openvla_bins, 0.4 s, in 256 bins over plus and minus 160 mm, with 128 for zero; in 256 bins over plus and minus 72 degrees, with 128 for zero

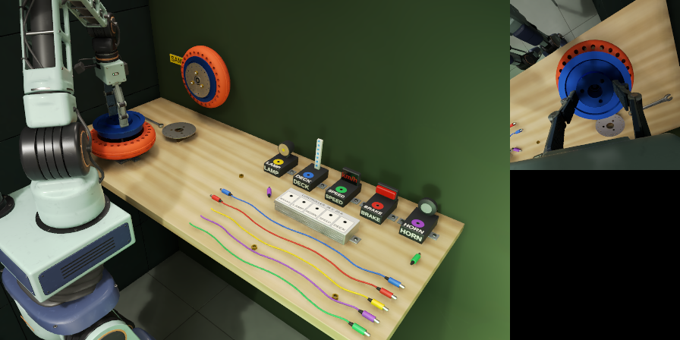R -431 -170 1355, -1 84 55, -60 -44 67, 78. Base. Camera 1621, 1 -84 -55

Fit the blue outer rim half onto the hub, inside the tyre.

128 135 132 128 128 128 127 128 128 128
